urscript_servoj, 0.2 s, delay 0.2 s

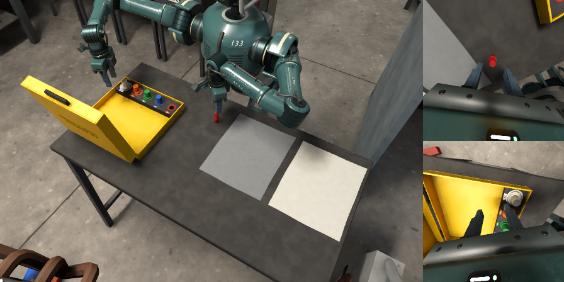R joints 131 71 -119 107 -71 93 -78, 405 -350 123, -1 9 -100, -93 -37 -3, 46. L joints 97 30 -79 129 104 -97 56, 289 73 98, -1 0 -100, -70 -71 0, 46. Torso joints 250. Base. Camera 1059 506 1046, -52 -31 -80, -51 86 0
servoj([2.2786, 1.2331, -2.0761, 1.8588, -1.2320, 1.6292, -1.3681]) # right
rq_move(149) # right
servoj([1.6961, 0.5279, -1.3802, 2.2541, 1.8231, -1.6980, 0.9706]) # left
rq_move(147) # left
set_torso([0.250])
set_base([0.000, 0.000, 0.0000])

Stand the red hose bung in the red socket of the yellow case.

servoj([1.6276, 0.5371, -1.4513, 2.2884, 1.7094, -1.6599, 0.9778]) # left
